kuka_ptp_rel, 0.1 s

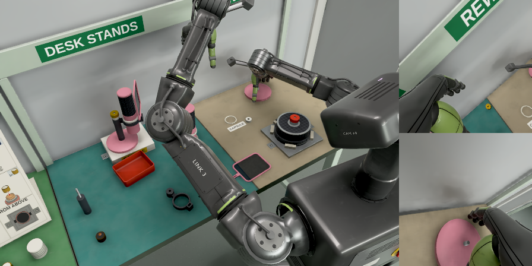R joints 83 9 -72 47 37 -89 74, 688 -148 818, -2 -1 -100, 76 -65 -1, 96, tips 15 -20 119, 21 114 120, 4 115 121, -13 115 117, -28 112 97. L joints 110 19 -62 67 66 -103 42, 579 114 1113, 0 0 -100, -100 0 0, 96, tips 15 12 123, 21 -106 124, 4 -106 125, -13 -107 122, -28 -104 102. Torso joints 258. Base. Camera -218 433 1647, 67 -24 -71, -38 -92 -4

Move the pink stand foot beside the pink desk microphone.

R: PTP_REL {A1 -0.13, A2 -0.01, A3 -0.01, A4 -0.05, A5 -0.07, A6 0.13, A7 0.03}
R: SET_index({index_x 0.0, index_y -2.0, index_z 1.3})
R: SET_middle({middle_x 0.0, middle_y -2.6, middle_z 1.3})
R: SET_ring({ring_x 0.0, ring_y -1.2, ring_z 1.1})
R: SET_little({little_x 0.0, little_y -3.7, little_z 2.3})
